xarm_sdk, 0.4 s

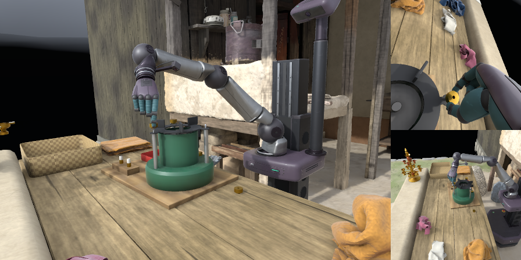R 664 -17 221, 0 0 -100, 52 85 0, 10, tips 15 29 124, 16 64 126, 7 45 63, -10 42 56, -22 42 51. Base. Camera 1095 676 347, -64 -74 -19, -75 66 -4
arm.set_servo_cartesian([663.8, -17.3, 221.3, -179.9, 0.3, 148.7])
arm.set_gripper_position(91)
arm.move_thumb(14.9, 29.2, 123.9)
arm.move_index(15.7, 64.2, 125.6)
arm.move_middle(6.7, 44.6, 63.2)
arm.move_ring(-10.2, 41.9, 55.9)
arm.move_little(-21.8, 41.6, 51.1)
base.move(0.0, 0.0, 0.0)

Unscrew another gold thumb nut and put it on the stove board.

arm.set_servo_cartesian([656.6, -66.3, 244.1, -179.8, 0.3, 144.4])
arm.set_gripper_position(0)
arm.move_thumb(15.9, 39.2, 121.2)
arm.move_index(17.1, 52.9, 121.7)
arm.move_middle(6.7, 44.2, 63.3)
arm.move_ring(-9.9, 41.7, 56.4)
arm.move_little(-21.3, 41.3, 51.4)
base.move(-0.1, 0.0, 0.0)
